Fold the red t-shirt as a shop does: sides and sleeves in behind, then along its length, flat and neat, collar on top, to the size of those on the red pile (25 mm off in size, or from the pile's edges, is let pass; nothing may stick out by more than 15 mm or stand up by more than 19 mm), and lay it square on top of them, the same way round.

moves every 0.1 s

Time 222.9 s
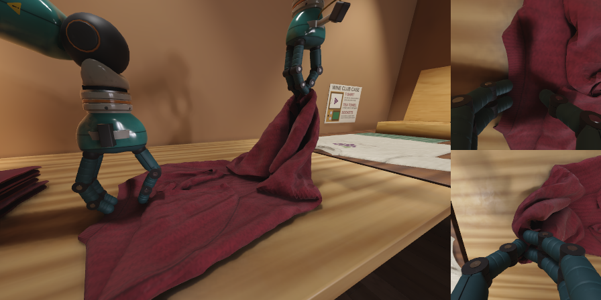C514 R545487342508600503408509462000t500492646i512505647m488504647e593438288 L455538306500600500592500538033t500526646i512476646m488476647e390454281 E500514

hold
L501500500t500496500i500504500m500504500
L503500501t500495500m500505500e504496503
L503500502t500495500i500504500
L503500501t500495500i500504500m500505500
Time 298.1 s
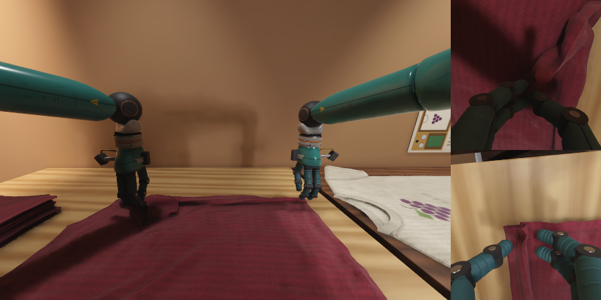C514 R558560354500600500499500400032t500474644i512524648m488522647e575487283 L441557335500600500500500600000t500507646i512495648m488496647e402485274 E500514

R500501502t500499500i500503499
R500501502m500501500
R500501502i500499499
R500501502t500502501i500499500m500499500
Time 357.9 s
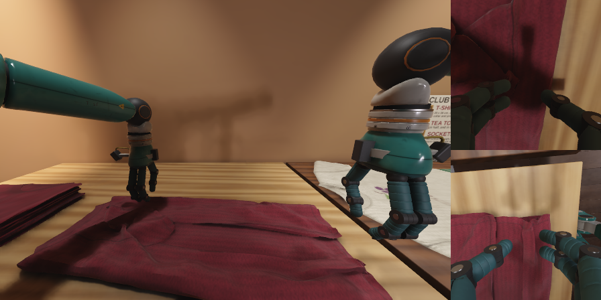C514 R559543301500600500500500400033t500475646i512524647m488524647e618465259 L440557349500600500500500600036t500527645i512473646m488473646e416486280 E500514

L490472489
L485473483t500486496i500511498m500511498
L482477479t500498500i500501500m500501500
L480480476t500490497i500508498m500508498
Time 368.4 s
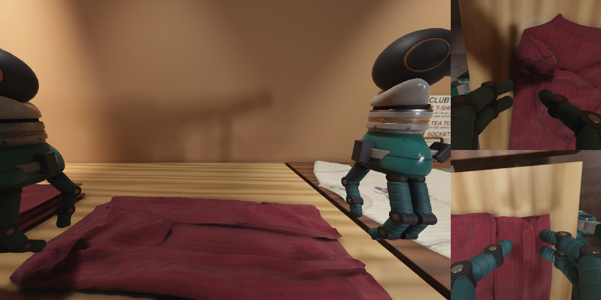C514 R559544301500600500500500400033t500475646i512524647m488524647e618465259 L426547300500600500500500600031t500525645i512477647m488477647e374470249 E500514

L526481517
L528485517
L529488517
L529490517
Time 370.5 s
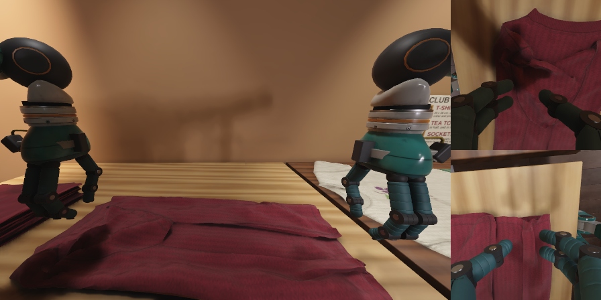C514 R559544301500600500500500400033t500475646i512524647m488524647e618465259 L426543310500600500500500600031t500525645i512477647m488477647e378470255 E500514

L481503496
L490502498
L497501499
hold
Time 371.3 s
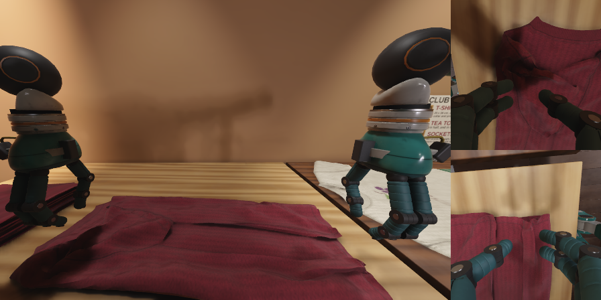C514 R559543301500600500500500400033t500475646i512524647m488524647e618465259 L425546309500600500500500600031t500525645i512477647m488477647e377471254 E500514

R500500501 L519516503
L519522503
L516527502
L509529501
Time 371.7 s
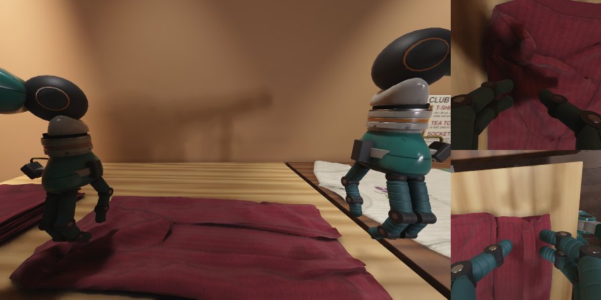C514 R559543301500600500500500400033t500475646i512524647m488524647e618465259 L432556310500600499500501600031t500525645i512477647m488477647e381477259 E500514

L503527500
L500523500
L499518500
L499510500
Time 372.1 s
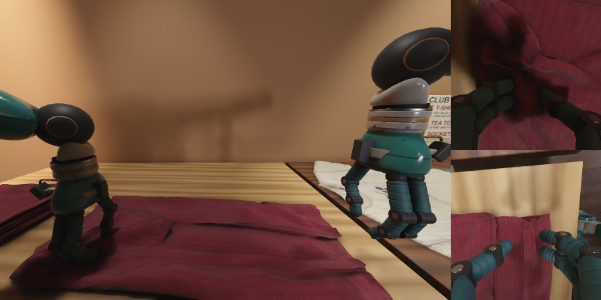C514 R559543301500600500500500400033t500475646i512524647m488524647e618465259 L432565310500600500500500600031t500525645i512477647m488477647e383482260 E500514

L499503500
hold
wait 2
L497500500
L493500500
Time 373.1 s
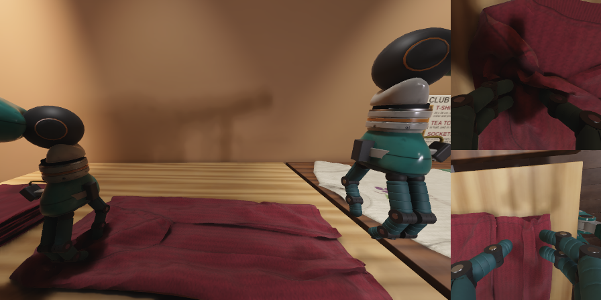C514 R559543301500600500500500400033t500475646i512524647m488524647e618465259 L427566310500600500500500600031t500525645i512477647m488477647e380482258 E500514

L485500500
L485500500e495494494
L485500501
L485500501
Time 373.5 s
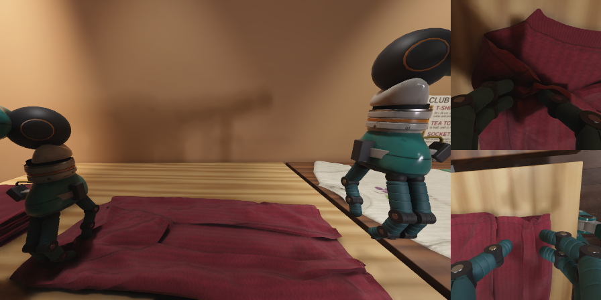C514 R559543301500600500500500400033t500475646i512524647m488524647e618465259 L420566311500600500500500600031t500525645i512477647m488477647e378480255 E500514

L485501500
L485500501
L486500501
L488500500
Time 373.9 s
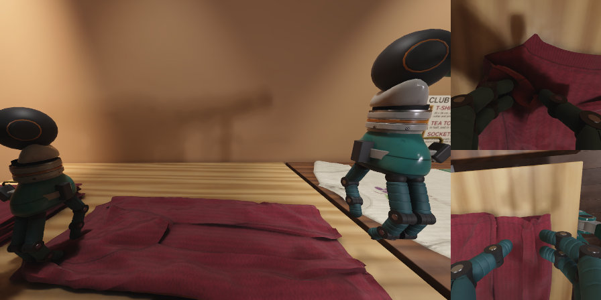C514 R559544301500600500500500400033t500475646i512524647m488524647e618465259 L414566311500600500500500600031t500525645i512477647m488477647e376480253 E500514

L490500500
L492500500
hold
hold
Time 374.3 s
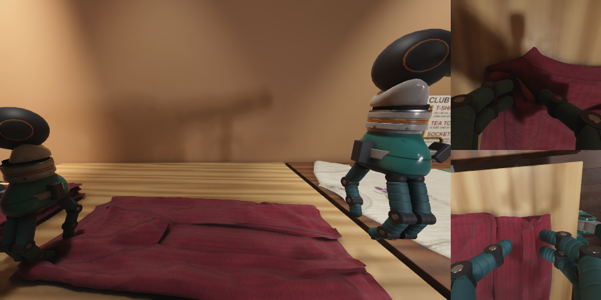C514 R559544301500600500500500400033t500475646i512524647m488524647e618465259 L410566311500600500500500600031t500525645i512477647m488477647e375480252 E500514

Li500501500
hold
L500499500
L499493500
L498486501
L499479501
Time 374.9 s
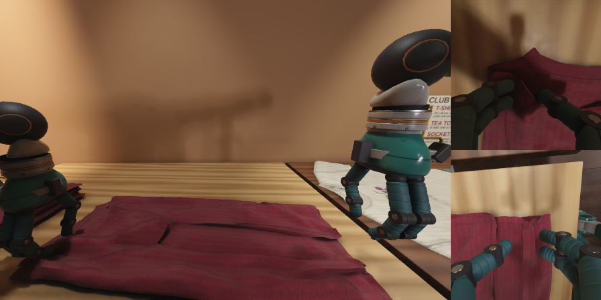C514 R559544301500600500500500400033t500475646i512524647m488524647e618465259 L410563311500600500500500600030t500525645i512477647m488477647e375478251 E500514

L503475501
L508471502
L514472502
L517475502
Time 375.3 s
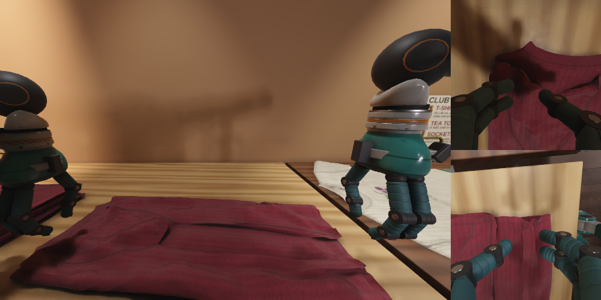C514 R559544301500600500500500400033t500475646i512524647m488524647e618465259 L413551311500600500500500600030t500525645i512477647m488477647e375473251 E500514

L518480502
L517485501
L515490501
L508495501
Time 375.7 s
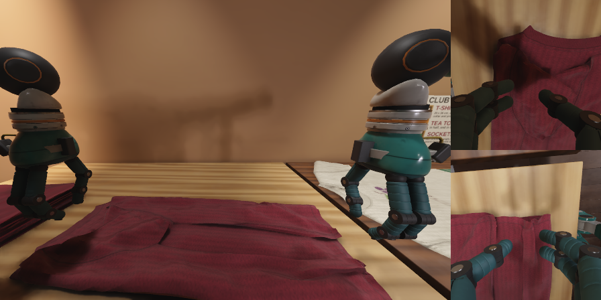C514 R559544301500600500500500400033t500475646i512524647m488524647e618465259 L420544312500600500500500600030t500525645i512477647m488477647e377471254 E500514

hold
L500500500
hold
L501500500
L505502504
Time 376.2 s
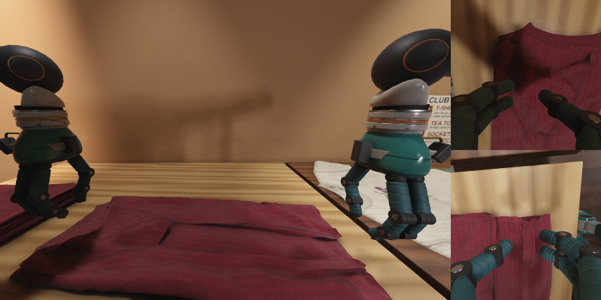C514 R559544301500600500500500400033t500475646i512524647m488524647e618465259 L422544312500600500500500600030t500525645i512477647m488477647e377471254 E500514

L511504509
L515507512
R500500500 L518510514
L521514515
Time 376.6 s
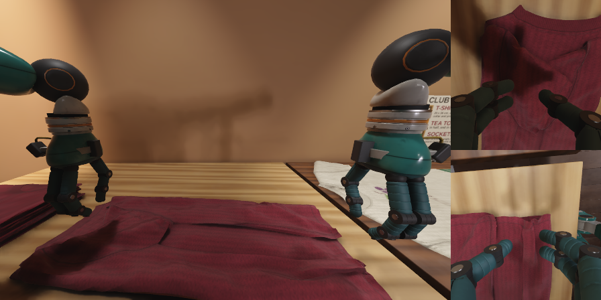C514 R559544301500600500500500400033t500475646i512524647m488524647e618465259 L428547318500600500500500600030t500525645i512477647m488477647e382474260 E500514

L522518515e519509519
L521521513
L519523511
L515523508
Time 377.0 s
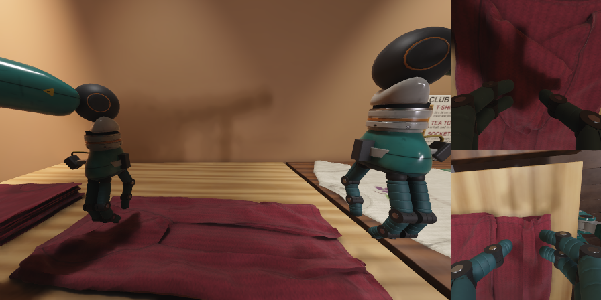C514 R559543301500600500500500400033t500475646i512524647m488524647e618465259 L437556323500600500500500600030t500525645i512477647m488477647e390479267 E500514

L512524505
L508521502
L505517501
L503509501
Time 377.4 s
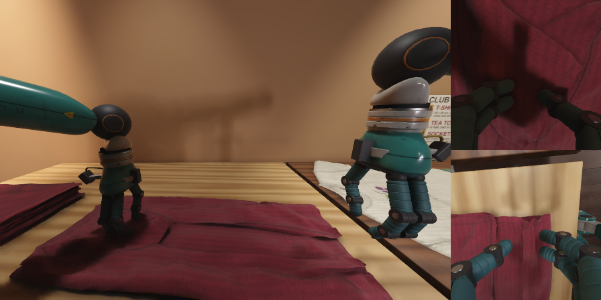C514 R559543301500600500500500400033t500475646i512524647m488524647e618465259 L440565325500600500500500600030t500525645i512477647m488477647e395484270 E500514

hold
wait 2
L503500500
L507500500
L511500500
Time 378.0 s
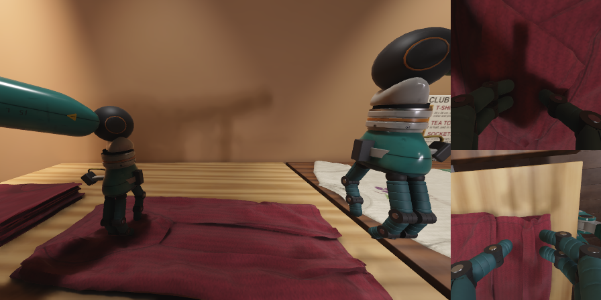C514 R559543301500600500500500400033t500475646i512524647m488524647e618465259 L442565325500600500500500600030t500525645i512477647m488477647e396485271 E500514

L514500500
L516500500
L517500500
L517500500
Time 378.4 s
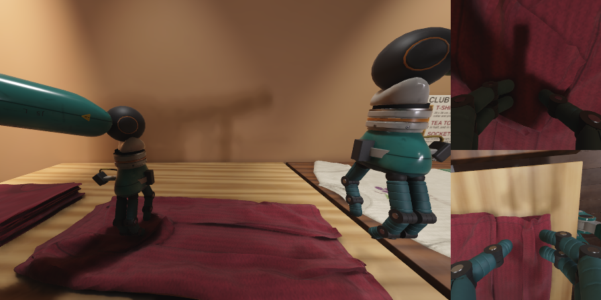C514 R559543301500600500500500400033t500475646i512524647m488524647e618465259 L449565325500600500500500600030t500525645i512477647m488477647e400486273 E500514

L517500501
L518500500
L518500500
L518500500
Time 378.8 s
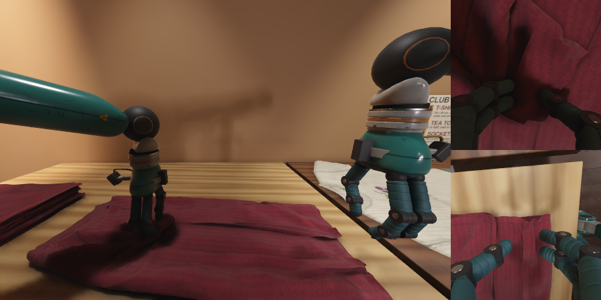C514 R559543301500600500500500400033t500475646i512524647m488524647e618465259 L456565325500600500500500600030t500525645i512477647m488477647e404487275 E500514

L517500500
L517500500
L517500500
L516500499
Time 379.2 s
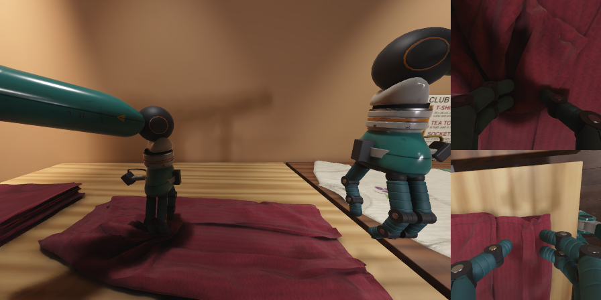C514 R559543301500600500500500400033t500475646i512524647m488524647e618465259 L464565325500600500500500600030t500525645i512477647m488477647e410487278 E500514

L514500499
L511500500
L509500500
L505500500
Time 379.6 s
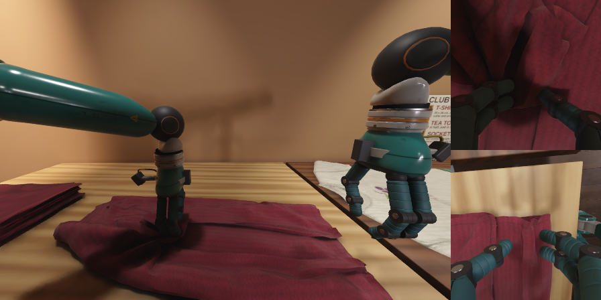C514 R559543301500600500500500400033t500475646i512524647m488524647e618465259 L469565325500600500500500600030t500525645i512477647m488477647e413488279 E500514

L502500500
hold
hold
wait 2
R495500499500502500500t500503500i500498500m500498500 L502492502500502500500
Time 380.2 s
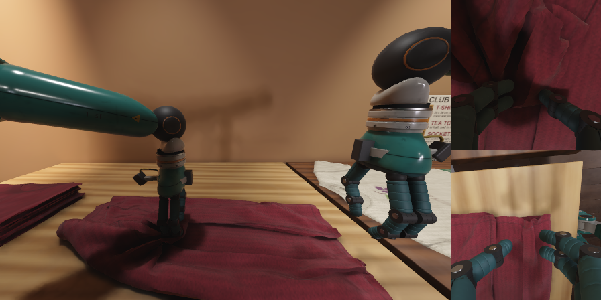C514 R558543301500600500500500400033t500475646i512524647m488524647e618465259 L469565325500600500501500600030t500525645i512477647m488477647e414488279 E500514

R489500499500505500500t500506498i500496499m500495499 L505483503500505500500
R484500498500508500500t500501500i500499500m500499500 L507475504500508500500
R481500498500510500500 L508473504500511500500
R478500498500512500500 L510476505500513500500
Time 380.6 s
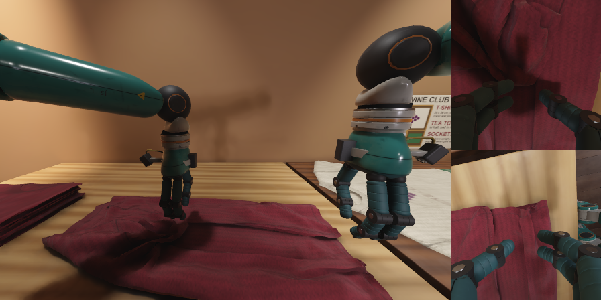C514 R551543300500600500487500401028t500477645i512523646m488522647e614465263 L473554327500600500514500599030t500525645i512477647m488477647e415483280 E500514

R476500497500513500500 L511483505500514500500
R476500497500514500500t500499500 L512488505500515500500
R476500497500514500500 L511491504500515500500
R476500497500514500500 L511492504500515500500
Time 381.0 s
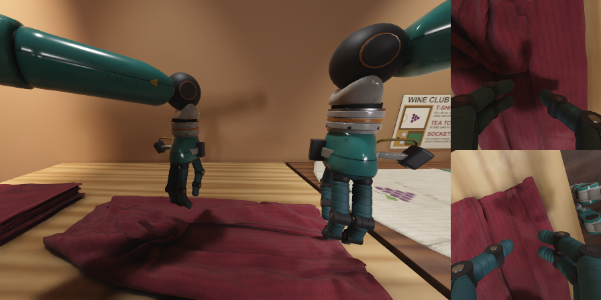C514 R541543298500600500466500406030t500476645i512523646m488523647e608467268 L478549329500600500536500593030t500525645i512477647m488477647e420480282 E500514

R477500497500514500500 L511493504500515500500
R478500498500514500500e484499511 L511494504500514500500
R478500498500514500500e483498510 L511494504500514500500
R478500498500514500500 L511495504500515500500
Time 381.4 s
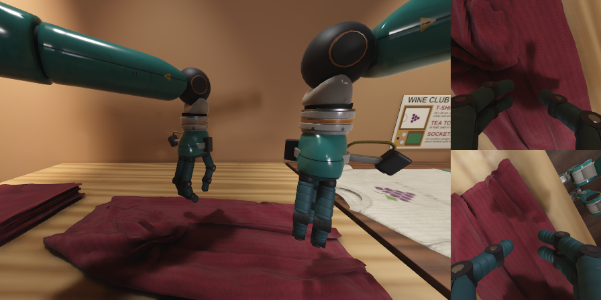C514 R531543297500600500447500415030t500476645i512523646m488523647e601467273 L483546331500600500556500583030t500525645i512477647m488477647e425479283 E500514

R479500498500514500500 L511495504500515500500
R480501497500514500500 L510497503500515500500
R480500497500514500500 L510496503500515499500
R480500498500514500500 L510497502500515500500
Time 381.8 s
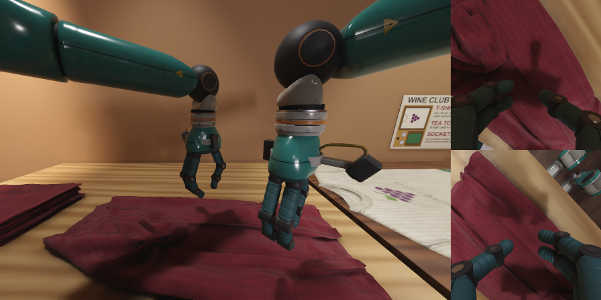C514 R522544296500600500430500429030t500476645i512523646m488523647e593468277 L487545332500600499573500568030t500525645i512477647m488477647e430479284 E500514

R481500498500514501500 L510498502501515500500
R482499498501514501500 L510498502501514500500
R483499498501513500500 L509498502500514500500
R485500498500512500500 L508499501500514500500
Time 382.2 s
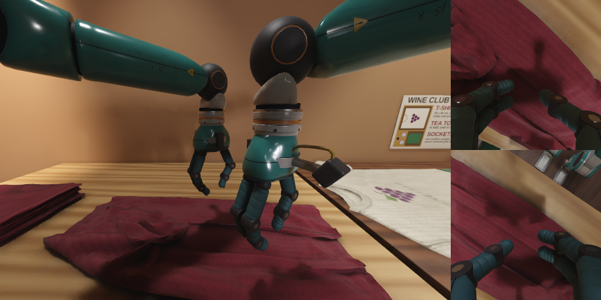C514 R514544295500600500417500444030t500476645i512523646m488523647e587469280 L491544333500600500587500550030t500525645i512477647m488477647e435478284 E500514

R487500499500512500500 L507500501500512500500
R490500499500510500500 L506500500500510500500
R493500499500507500500 L505499500500508500500
R496500499
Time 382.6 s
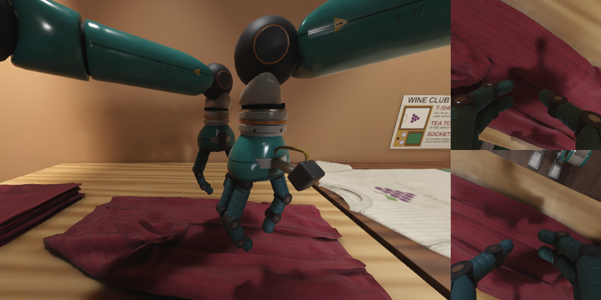C514 R510544295500600500410500456030t500476645i512523646m488523647e583469281 L494544333500600500593500537030t500525645i512477647m488477647e438478285 E500514

R499500500500501500500 L501500500
hold
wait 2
B500500499
B502501492
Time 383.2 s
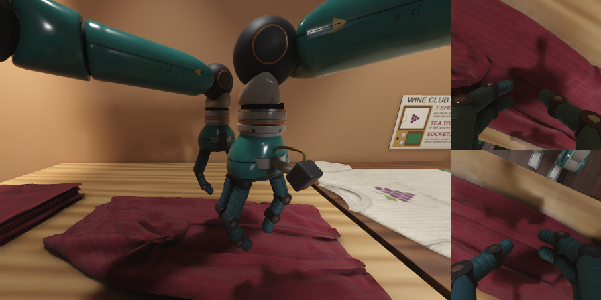C514 R510544295500600500410500456030t500476645i512523646m488523647e582469282 L494544333500600500593500538030t500525645i512477647m488477647e438478284 E500514

B505503480
B508505465
B511506452
B513507441
